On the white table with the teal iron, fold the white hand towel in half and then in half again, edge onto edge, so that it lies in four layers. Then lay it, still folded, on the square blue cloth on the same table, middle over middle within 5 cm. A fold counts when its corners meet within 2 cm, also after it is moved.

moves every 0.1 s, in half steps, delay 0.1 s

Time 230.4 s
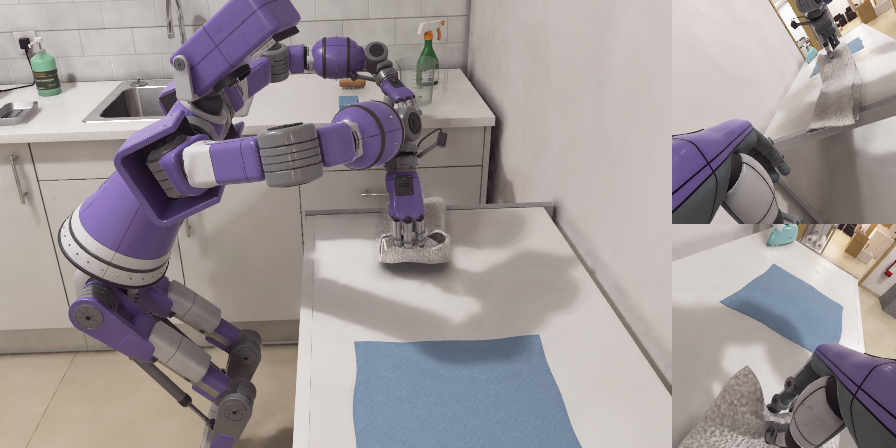C526 R533653539508598518496518402005t517529625i527549625m503550625r487549623e480593502 L539648691513597478453526584045t515483625i521423626m504423625r488423621e452606718

hold
R502500504
R502494521
R504486542501498502500
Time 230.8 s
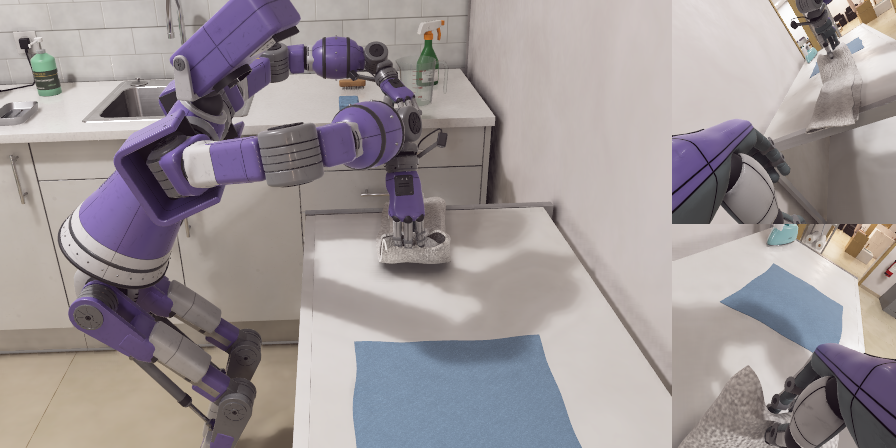C526 R533653541508598518496518402005t517529625i527549625m504549626r487549623e480593503 L539648691513597478453526584045t515483625i521423626m504423625r488423621e452606718

R507476569
R508472586501500502500
R509470598501500502500e536476576
R508474601503498503500e530466583
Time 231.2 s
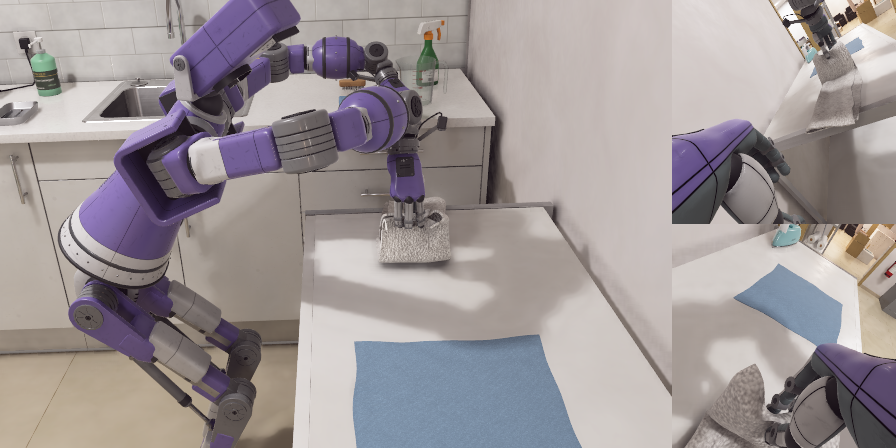C526 R535647557506598518497519402005t517529625i527549625m504549626r487549623e487589515 L539648691513597478453526584045t515483625i521423626m504423625r488423621e452606718

R509480598503498503500e524468583
R509488598e524478588
R509500598503498501500
R509510594503498503500
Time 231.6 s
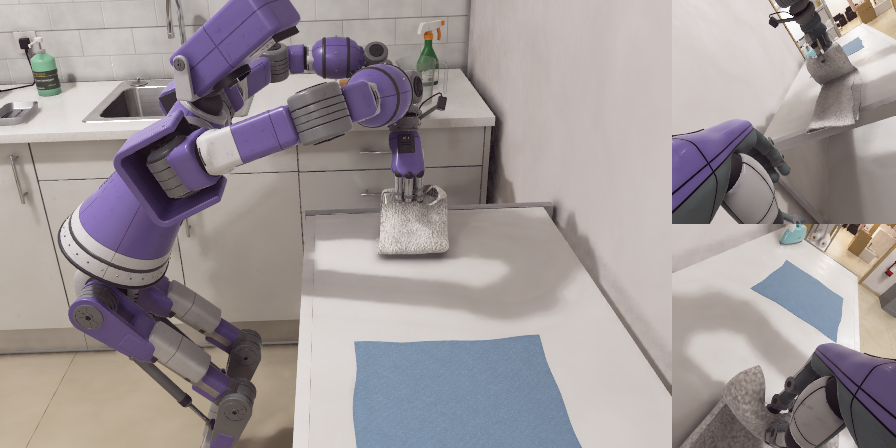C526 R536645578504598520497520402005t517529625i527549625m504549625r487549623e492585533 L539648691513597478453526584045t515483625i521423626m504423625r488423621e452606718

R507522590
R507528588501498502500
R506532582503498501500t500526492
R507534573503498501500
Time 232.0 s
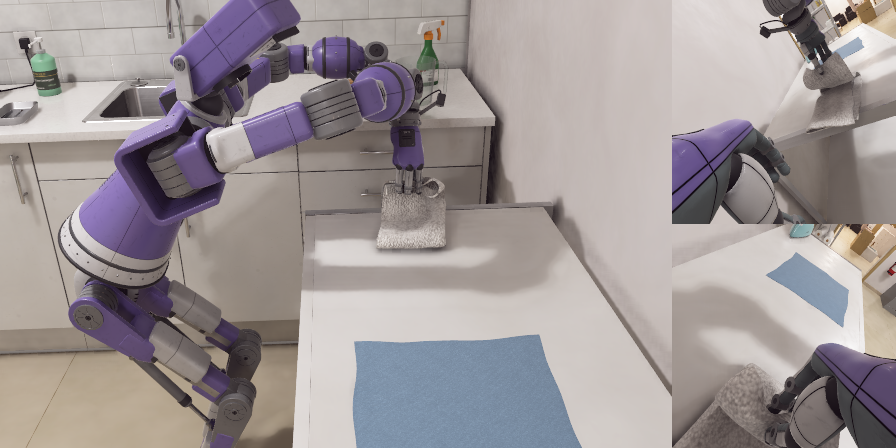C526 R538650596502598521498521402005t517529625i527549625m504549625r487549623e496590549 L539648691513597478453526584045t515483625i521423626m504423625r488423621e452606718

R505534559e504520557
R504534550
R505534543503500501500
R504540540e508546534
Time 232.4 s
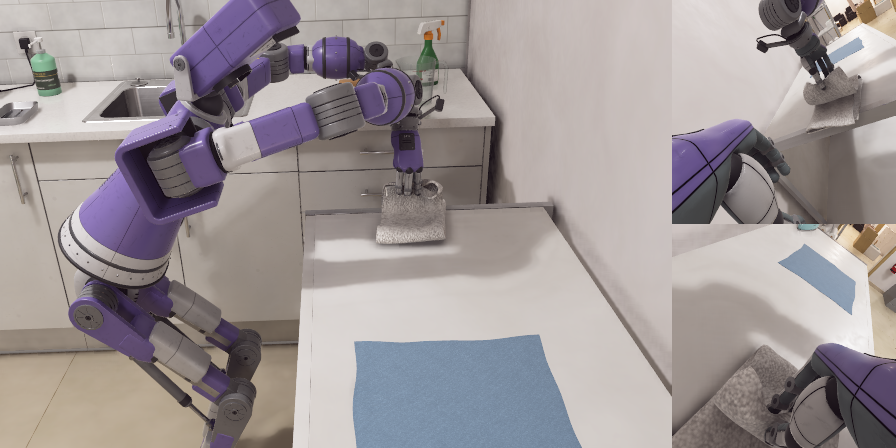C526 R539657607501598522498522402005t517529625i527549625m504549626r487549623e497595561 L539648691513597478453526584045t515483625i521423626m504423625r488423621e452606718

R504536535e507552527
R502534532e505548528
R504528524e501536523 Le498506501
R501522517500498500500e501526519
